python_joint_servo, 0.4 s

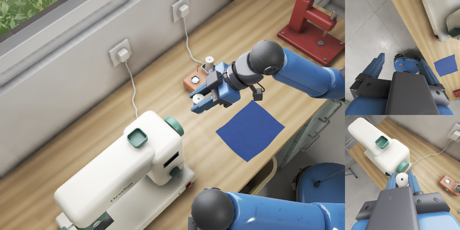R joints -11 32 100 -4 -87 4, 712 -105 337, 70 7 -71, 11 -99 0, 31. L joints 0 50 66 0 -115 0, 684 216 272, 0 0 -100, 0 -100 0, 94. Torso joints 717. Camera 706 362 1090, 8 -49 -87, -100 -3 -7
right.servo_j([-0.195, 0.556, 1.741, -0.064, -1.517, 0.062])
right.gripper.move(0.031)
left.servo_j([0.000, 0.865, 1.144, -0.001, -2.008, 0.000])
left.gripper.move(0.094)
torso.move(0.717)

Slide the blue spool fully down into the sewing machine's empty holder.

right.servo_j([-0.216, 0.823, 1.355, -0.006, -1.391, 0.002])
right.gripper.move(0.023)
